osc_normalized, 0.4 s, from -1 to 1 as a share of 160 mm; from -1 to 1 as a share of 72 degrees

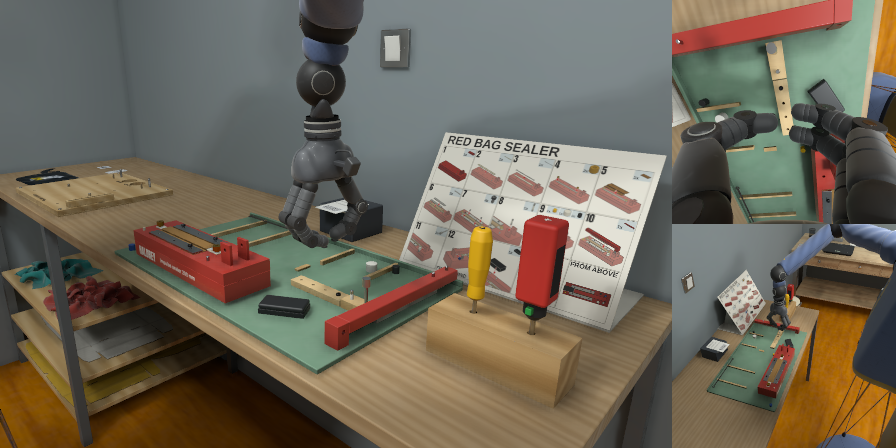R 708 -238 118, 3 -1 -100, -100 2 -3, 14, tips 0 -19 158, 15 18 160, -15 17 160. Camera 260 -917 406, 54 79 -30, 82 -57 0

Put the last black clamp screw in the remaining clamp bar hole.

[0.054, -0.064, -0.406, 0.008, -0.001, -0.044, 0.81, 0.000, 0.000, 0.000, 0.000, 0.000, 0.000, 0.000, 0.000, 0.000]
